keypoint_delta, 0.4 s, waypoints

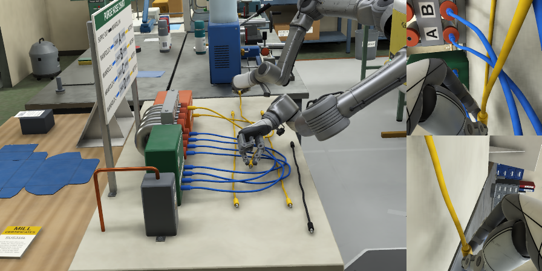R 129 678 2212, -3 58 82, -100 -4 0, 1, tips 16 38 135, 18 62 136, 7 49 68, -11 47 60. L 112 689 1484, -12 58 -81, 99 4 -12, 2, tips 16 -34 135, 18 -56 135, 7 -48 68, -11 -47 60. Base. Camera 724, -2 37 93, 100 5 0

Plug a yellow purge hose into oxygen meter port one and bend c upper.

R504529502495501500504501500t496514495i502487495m500500500r500500500 L503518501499499500508500498t503472490i504523488m500500500r500500500
